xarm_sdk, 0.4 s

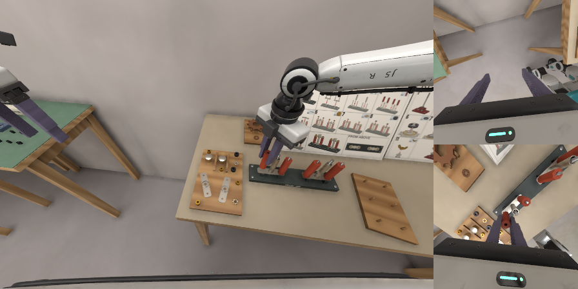R 432 -169 113, -1 0 -100, -87 -49 1, 22. L 434 453 229, 0 0 -100, -22 -98 0, 92. Base. Head -1 48. Camera 149 -1 497, 67 -1 -75, -2 -100 0
right.set_servo_cartesian([431.7, -169.4, 113.2, 179.6, 0.0, -60.9])
right.set_gripper_position(148)
left.set_servo_cartesian([433.6, 453.0, 228.5, -179.9, -0.2, -12.6])
left.set_gripper_position(610)
base.move(0.0, 0.0, 0.0)
head.move(-0.9, 48.2)

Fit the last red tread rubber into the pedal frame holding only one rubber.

right.set_servo_cartesian([431.9, -169.3, 88.7, 179.8, 0.0, -60.9])
right.set_gripper_position(0)
left.set_servo_cartesian([433.6, 453.0, 228.7, -179.9, -0.2, -12.6])
